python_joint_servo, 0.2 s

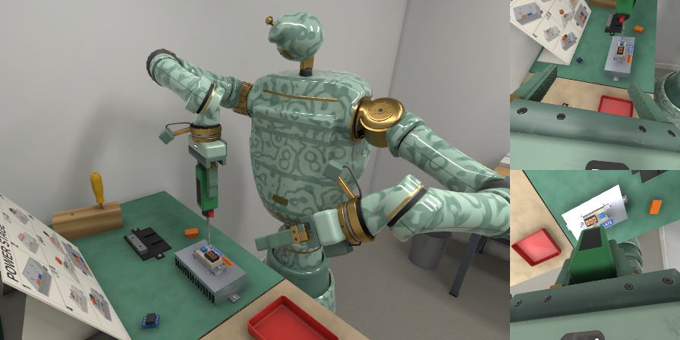R joints 119 14 -105 97 -97 94 68, 439 -15 266, 0 0 -100, -31 -95 0, 42. L joints 51 66 -38 105 -82 75 -97, 482 235 266, 20 -82 -54, -94 -1 -33, 110. Torso joints 331. Base. Camera 853 474 572, -71 -59 -38, -65 76 4
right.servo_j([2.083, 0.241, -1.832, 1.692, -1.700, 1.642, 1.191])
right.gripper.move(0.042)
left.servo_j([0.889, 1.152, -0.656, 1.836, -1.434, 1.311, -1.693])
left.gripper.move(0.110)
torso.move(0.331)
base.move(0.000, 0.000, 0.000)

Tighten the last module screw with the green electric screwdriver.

right.servo_j([2.048, 0.131, -1.826, 1.588, -1.705, 1.633, 1.214])
right.gripper.move(0.032)
left.servo_j([0.890, 1.151, -0.657, 1.837, -1.435, 1.310, -1.691])
